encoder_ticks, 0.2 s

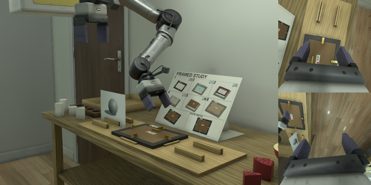R joints 69 26 -77 100 72 -95 -132, 506 -73 1150, 1 3 -100, 39 -92 -2, 94. L joints 52 42 -107 99 2 -59 -75, 477 225 901, 64 6 -77, 8 -100 0, 79. Torso joints 638. Base. Camera 1354 -549 1140, -78 60 -16, 61 79 0
2831,2349,1172,3188,2865,972,545,94,2644,2523,832,3174,2071,1378,1195,79,638,0,0,2048

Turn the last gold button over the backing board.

2831,2349,1172,3188,2865,971,545,94,2652,2542,833,3222,2075,1350,1189,94,638,0,0,2048
